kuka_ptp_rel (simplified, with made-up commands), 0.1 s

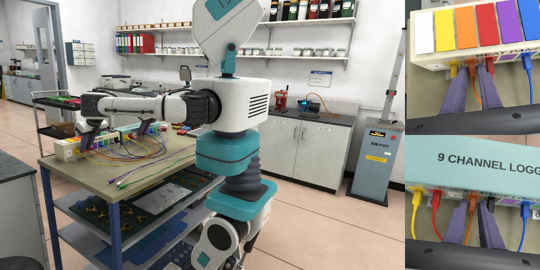R joints 90 21 -102 68 68 -59 58, 698 -132 51, 53 -1 -85, -2 -100 0, 20. L joints 89 33 -100 72 -110 57 -131, 698 225 52, 52 1 -86, 2 -100 0, 20. Torso joints 369. Base. Camera -395 849 471, 53 -80 -28, -82 -56 4

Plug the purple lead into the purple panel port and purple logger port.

R: PTP_REL {A1 -0.52, A2 0.58, A3 2.05, A4 2.24, A5 -2.63, A6 -3.77, A7 4.65}
L: PTP_REL {A1 1.77, A2 0.01, A3 -1.84, A4 2.29, A5 -0.65, A6 1.90, A7 5.89}
SET_torso({t1 4.3})
